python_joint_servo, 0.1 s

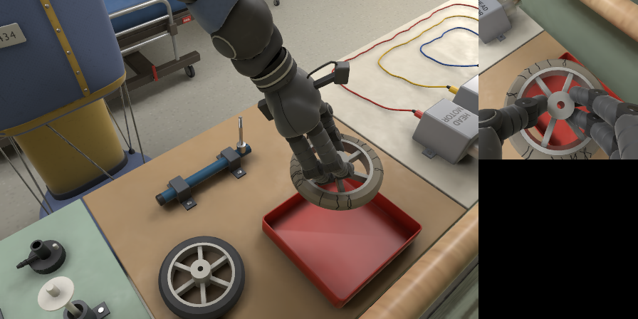R joints 124 9 -114 98 -44 4 -126, 827 240 942, 42 38 -82, 67 -75 -1, 24, tips 0 -23 176, 15 23 178, -15 24 177. Torso joints 456. Camera 1031 -122 1384, -52 41 -75, 64 76 -2
arm.servo_j([2.164, 0.150, -1.986, 1.719, -0.771, 0.061, -2.194])
arm.gripper.move(0.024)
arm.move_thumb(0.000, -0.023, 0.176)
arm.move_index(0.015, 0.023, 0.178)
arm.move_middle(-0.015, 0.024, 0.177)
torso.move(0.456)

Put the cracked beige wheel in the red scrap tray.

arm.servo_j([2.114, 0.120, -2.019, 1.637, -0.750, 0.045, -2.226])
arm.gripper.move(0.009)
arm.move_thumb(0.000, -0.006, 0.169)
arm.move_index(0.015, 0.007, 0.172)
arm.move_middle(-0.015, 0.013, 0.173)
